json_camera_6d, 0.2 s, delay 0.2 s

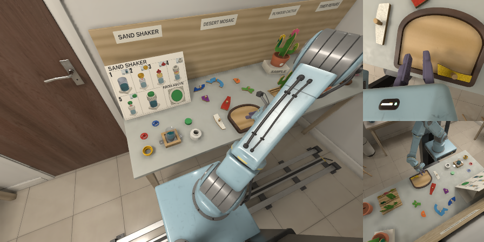R 378 -37 758, -43 12 89, 72 -55 42, 25. Base. Camera 649, 0 -61 -79
{"arm": {"position": [0.378, -0.037, 0.758], "rotation": [-0.538, -0.829, -0.153, 0.724, -0.548, 0.419], "gripper": 0.025}, "base": [0.000, 0.000, 0.000]}

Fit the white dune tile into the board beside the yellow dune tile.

{"arm": {"position": [0.297, -0.038, 0.759], "rotation": [-0.674, -0.693, -0.256, 0.507, -0.685, 0.523], "gripper": 0.025}, "base": [0.000, 0.000, 0.000]}
